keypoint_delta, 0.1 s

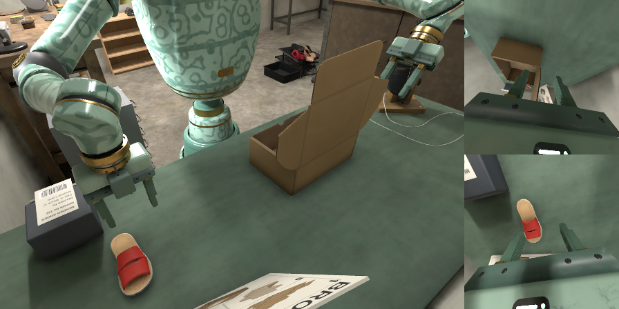R -203 383 323, 0 100 1, 82 0 57, 70. L 399 323 649, -50 79 -36, 60 1 -80, 51. Base. Camera 502, -3 63 78, 100 5 0

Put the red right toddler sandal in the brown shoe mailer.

R466511486499498499499500498 L500500500 B500500500
